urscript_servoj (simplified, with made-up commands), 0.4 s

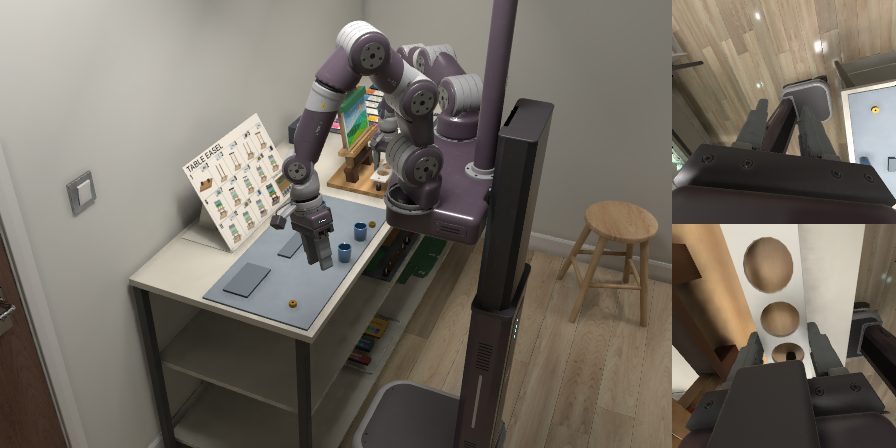R joints 46 78 17 58 1 26 42, 382 -522 868, 1 1 -100, -100 -1 -1, 57. L joints 47 7 26 124 -27 33 -142, 192 410 1160, -25 9 -96, 84 -47 -27, 40. Torso joints 912. Base. Camera -362 1557 2112, 34 -76 -56, -91 -41 0
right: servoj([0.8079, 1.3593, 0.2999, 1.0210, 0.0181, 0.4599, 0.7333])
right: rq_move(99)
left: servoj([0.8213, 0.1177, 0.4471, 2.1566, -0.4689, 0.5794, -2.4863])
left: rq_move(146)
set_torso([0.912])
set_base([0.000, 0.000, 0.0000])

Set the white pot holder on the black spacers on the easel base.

right: servoj([0.8096, 1.3800, 0.2926, 1.0022, 0.0171, 0.4654, 0.7324])
right: rq_move(127)
set_base([0.000, 0.000, 0.0001])
